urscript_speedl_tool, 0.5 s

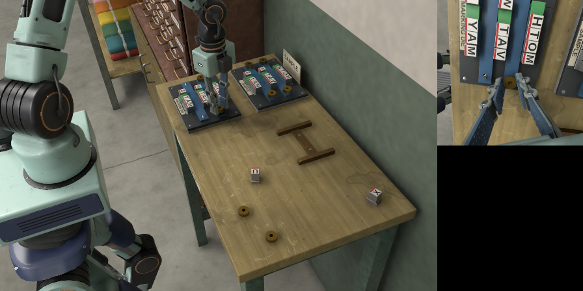R -64 709 936, -1 100 0, 73 1 68, 24. Base. Camera 1622, -6 68 73, 100 9 0

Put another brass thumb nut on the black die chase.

speedl(in_tool([-0.001, 0.001, -0.002, -0.01, 0.00, 1.96]), a=5)
rq_move(228)
set_base([0.000, 0.000, 0.000])
